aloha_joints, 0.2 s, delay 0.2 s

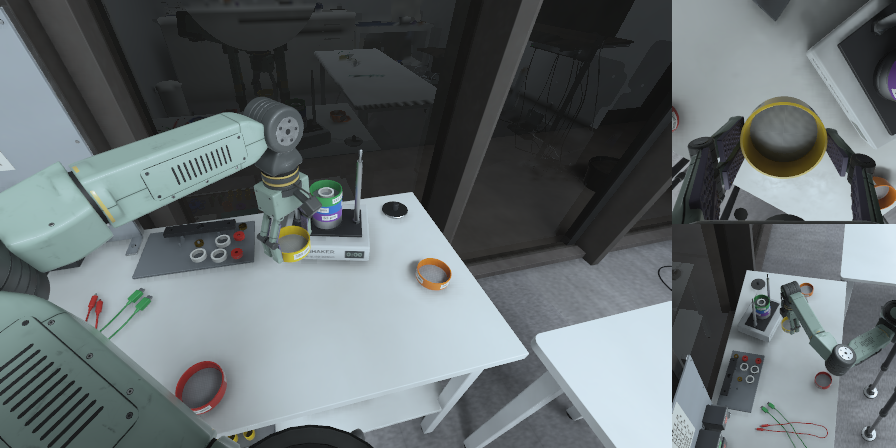R joints -56 108 82 110 70 91 87, 674 -13 928, 0 0 -100, 61 -79 0, 80. Torso joints 618. Base. Head -12 42. Camera 238 -17 1355, 73 -15 -67, -21 -98 0
[-0.985, 1.887, 1.425, 1.926, 1.220, 1.594, 1.514, 0.67, 0.618, 0.000, 0.000, 0.000, -0.210, 0.732]

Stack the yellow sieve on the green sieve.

[-0.737, 1.936, 1.448, 1.596, 1.201, 1.675, 1.581, 0.63, 0.618, 0.000, 0.000, 0.000, -0.209, 0.732]
